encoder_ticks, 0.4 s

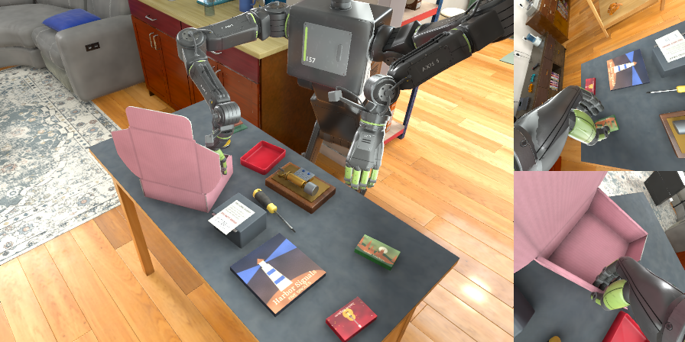R joints 85 31 -109 95 74 -83 146, 473 -151 69, -8 33 -94, 20 -92 -34, 7, tips 15 35 125, 21 56 125, 4 57 125, -12 56 122, -28 54 109. L joints -35 133 26 114 95 -50 63, 452 284 252, -25 -4 -97, -95 -17 26, 31, tips 15 -24 125, 21 -70 125, 4 -70 125, -12 -71 122, -28 -73 109. Torso joints 465. Base. Camera 1196 517 898, -62 -45 -65, -58 82 -1
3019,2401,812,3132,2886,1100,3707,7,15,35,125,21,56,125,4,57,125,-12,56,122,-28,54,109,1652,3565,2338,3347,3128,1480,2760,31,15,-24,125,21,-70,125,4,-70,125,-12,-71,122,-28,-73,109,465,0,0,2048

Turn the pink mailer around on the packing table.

3008,2319,836,2989,2958,1069,3828,0,18,51,120,21,51,123,5,51,122,-12,53,121,-28,54,109,1654,3565,2339,3347,3131,1478,2758,31,15,-24,125,21,-70,125,4,-69,125,-12,-71,122,-27,-73,109,464,0,0,2048
